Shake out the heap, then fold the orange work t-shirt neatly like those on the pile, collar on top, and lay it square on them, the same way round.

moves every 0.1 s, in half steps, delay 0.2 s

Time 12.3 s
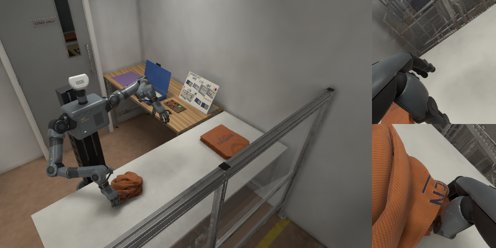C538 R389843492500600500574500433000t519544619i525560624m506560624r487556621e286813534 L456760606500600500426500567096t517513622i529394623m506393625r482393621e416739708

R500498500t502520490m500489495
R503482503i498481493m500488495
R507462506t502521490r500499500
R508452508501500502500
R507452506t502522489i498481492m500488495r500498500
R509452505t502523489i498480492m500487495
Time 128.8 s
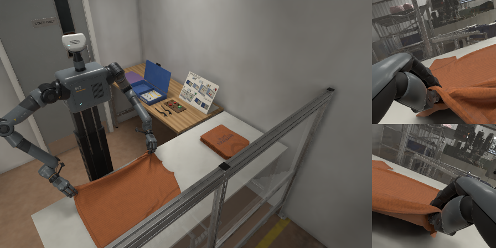C538 R327824496549587495560462430000t518547620i524558625m506555624r487551621e250712520 L436824589490584446440538570000t516456621i524444626m506447625r487452621e393737691

R510510489515500520500 L513514501523498512500e666424455
R510510489515500520500 L512514497523500512500e627442440
R509510490515500520500 L510510493523500512500e603450435
R508510492517500519500 L507510490523500512500
R509510492516500517500 L507510490523500512500
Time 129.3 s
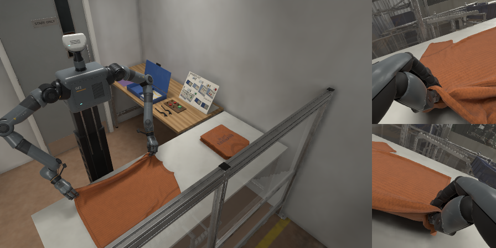C538 R329828494534594507564483425000t518547620i524558625m506555624r487551621e255709514 L438828587480590462436518575000t516456621i524444626m506447625r487452621e433720680

R509510490514500518500 L507512490523500512500e566462421
R511510491515500520500 L506512489521502513500e566458406
R509510492515500520500 L506510489521502513500e564452387
R509512492514500518500e587472449 L506512489521500513500e556448368
R509514490513500519500e612468446 L508514488522500510500e541450351
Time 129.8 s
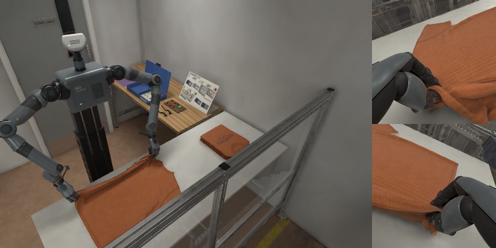C538 R331831492518596521565504425000t518547620i524558625m506555624r487551621e268704503 L439831585471593480435496576000t516456621i524444626m506447625r487452621e450710658

R510516487511498521500e633468450 L510514487524502509500e523454339
R509516485512498523500e643472463 L514514487525504507500e503460337
R510514483512498523500e644478480 L514516487525504507500e483470346
R512514482512498523500e634488496 L513516485524504509500e469482365
R509512485508498518500e598496505 L509512490518502507500e470492406
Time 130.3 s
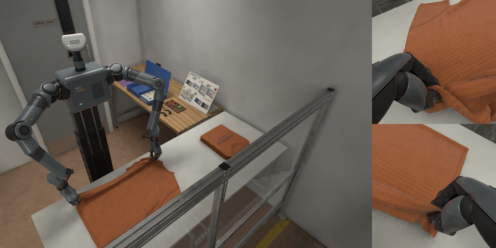C538 R333835489501595532564524427000t518547620i524558625m506555624r487551621e300697493 L442834583462593498437476574000t516456621i524444626m506447625r487452621e454699619

Re553500505 L502504495512502501500
R499500503502500504500
hold
hold
R501500502498500501500
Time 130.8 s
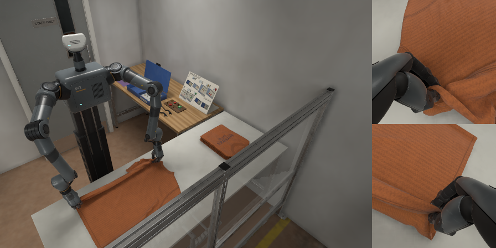C538 R335836487491592537562534429000t518547620i525558625m506555624r487551621e314697494 L444836581459591509439465571000t516456621i524444626m506447625r487452621e450697606

L500502500
R500500500500500500500
hold
hold
R500500500
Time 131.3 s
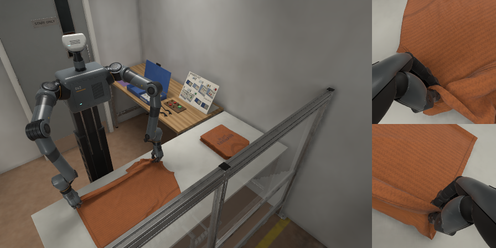C538 R335836487491593537561534429000t518547620i525558625m506555624r487551621e314697494 L444836581459591509439465571000t516456621i524444626m506447625r487452621e450698606

hold
hold
hold
hold
hold
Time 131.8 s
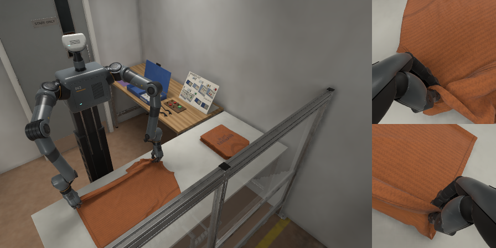C538 R335836487491593537561534429000t518547620i525558625m506555624r487551621e314697494 L444836581459591509439465571000t516456621i524444626m506447625r487452621e450698606

L500500500498500501500
Lt503483492i499516493m500505496r500495501
Lt501505500i500497498m500490499r499486501
Lt500525503i502483500m500482500r498475502
Lt500530503i502478499m500478500r498474500
Lt500526502i502481500m500482500r498483499
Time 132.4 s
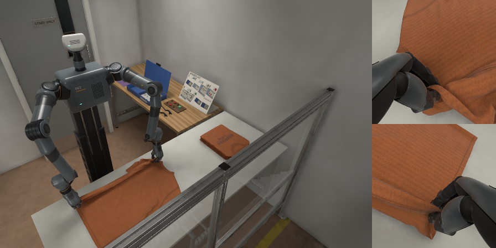C538 R335836487491593537561534429000t518547620i525558625m506555624r487551621e314697494 L444836581459591508439466572000t517457620i524442625m506442624r487444622e450698607

Lt500511500i501491499m500491500r499492498
Li500498500
hold
hold
hold
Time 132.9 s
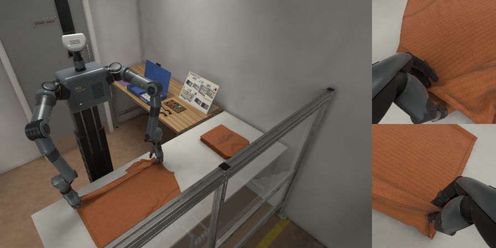C538 R335836487491593537561534429000t518547620i525558625m506555624r487551621e314697494 L444836581459591508439466572048t517485623i526421625m506421625r485422621e450698607

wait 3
L505484507499500498500t500502500i500498500m500498500r500497500
L512470512496498495500
L515464513493498494500i500498500m500498500
L513464514494500496500
L515464513496500495500
L513464514495502493500t500502500i500498500m500498500r500498500
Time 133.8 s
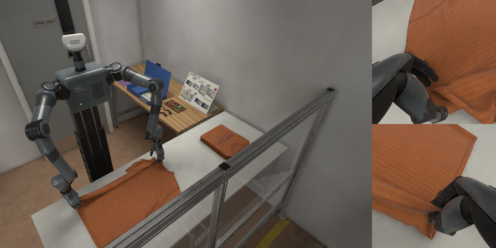C538 R335836487491593537561534429000t518547620i525558625m506555624r487551621e314697494 L446830583462592505438470572051t517487623i527420625m506419625r484419621e453691611

L499466518496512491500t500508500i501492500m500492500r499492500
L487466521496524486500t500510500i501490500m500490500r499490500e507466516
L479466522497530484500m500492500e508470523
L477468523497530484500e509474531
L480468524497530484500e508472538
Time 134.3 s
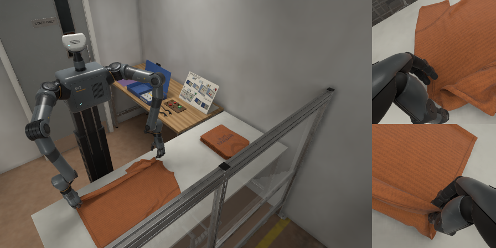C538 R335836487491593537561534429000t518547620i525558625m506555624r487551621e314697494 L447822587469595505442478579064t517493623i527413625m506413625r484412621e455684615

L480468524497530484500e508476542
L478468525498530486500e507476545
L478466525498530486500e505474546
L480466524497532484500e503476547
L480470524498528486500e501480548
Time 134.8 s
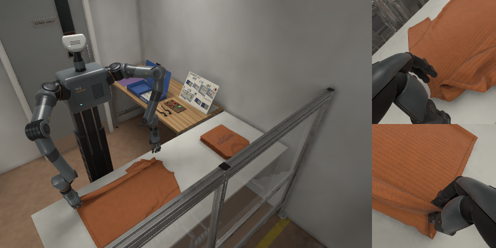C538 R335836487491593537561534429000t518547620i525558625m506555624r487551621e314697494 L441812594488599509466488593072t516497623i528409625m506409625r483409621e457676627

L487482515500518491500e500490535
L495494504e500496515
Le500498500
hold
hold
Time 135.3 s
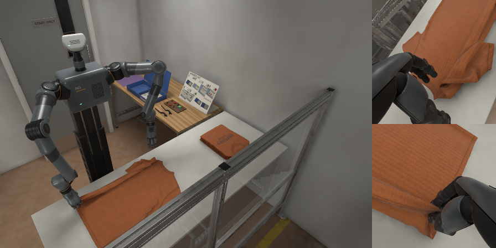C538 R335836487491593537561534429000t518547620i525558625m506555624r487551621e314697494 L438807598499600509482491598072t516497623i528409625m506409625r483409621e458673635

hold
hold
hold
L497500499498500501500
L491502495497502503500
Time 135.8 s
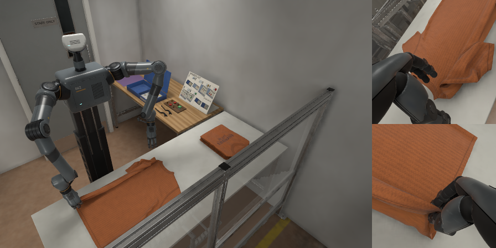C538 R335836487491593537561534429000t518547620i525558625m506555624r487551621e314697494 L438807598498600509481490598072t516497623i528409625m506409625r483409621e458673634

L483504492497504508500
L474508490496506511500e502512499
L464508487496508515500e501516493
L453508483495510519500e502518499
L446510482495512524500e502524504
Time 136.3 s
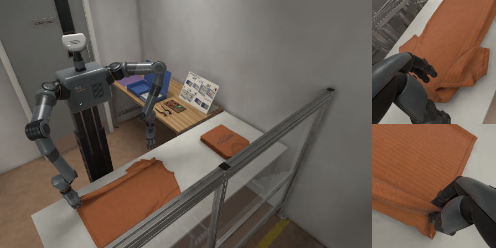C538 R335836487491593537561534429000t518547620i525558625m506555624r487551621e314697494 L434808596492599507485492599072t516497623i528409625m506409625r483409621e458675634

L438510483494514527500e501532508
L431508487495516528500e502532510
L425508489498516529500e501534506
L421508493502518530500e499540507
L420508498505520531500e498544514
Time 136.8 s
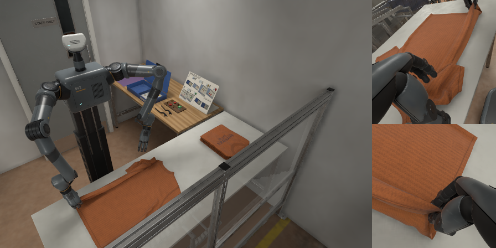C538 R335836487491593537561534429000t518547620i525558625m506555624r487551621e314697494 L417811592470595506500494600072t516497623i528409625m506409625r483409621e458683635

L422506501506520528500e496546515
L424506507509520525500e494548522
L428508510511520521500e493548523
L436510513513520514500e491552524
L444512512515518509500e488550523
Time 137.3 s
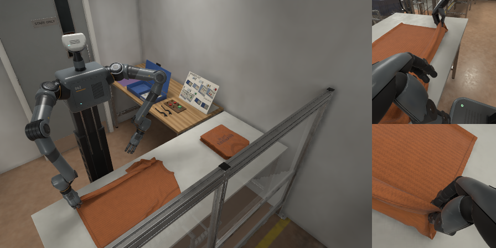C538 R335836487491593537561534429000t518547620i525558625m506555624r487551621e314697494 L395813593449584519520490597072t516497623i528409625m506409625r483409621e457695638

L452514510516514502500e485550522
L461516506515510494500e483548527
L472518501512506488500e481548532
L485520496511500484500e480546533
L495522489508494479500e477546532
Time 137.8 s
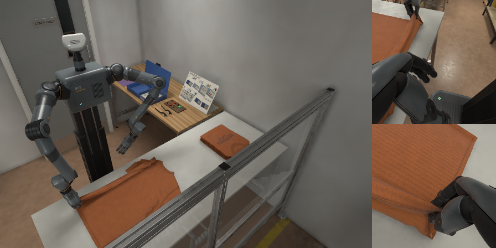C538 R335836487491593537561534429000t518547620i525558625m506555624r487551621e314697494 L382816596452579538534476591072t516497623i528409625m506409625r483409621e453708645

L504520483506490473500e476542535
L510516478502484471500e472542536
L519512474498478470500e473536538
L527510471494472467500e470534537
L530504469493470468500e470532535
